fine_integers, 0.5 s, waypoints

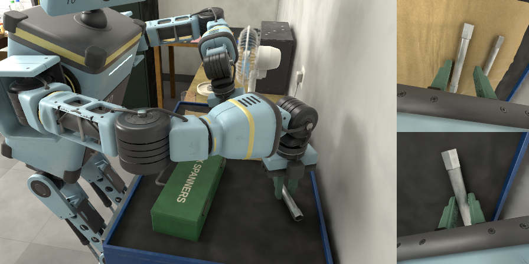R 637 -235 26, 6 0 -100, 94 34 6, 21. L 494 32 35, 30 1 -95, 95 -4 30, 41. Base. Camera 530 -815 545, -15 83 -53, 98 18 0
63712,-23466,2648,17775,25330,541,2083,49430,3219,3543,21017,20214,3294,4121,0,0,0

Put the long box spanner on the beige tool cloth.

60523,-15706,6162,19160,24225,554,0,51470,11352,7847,21882,21026,1726,4423,-25,-6,1
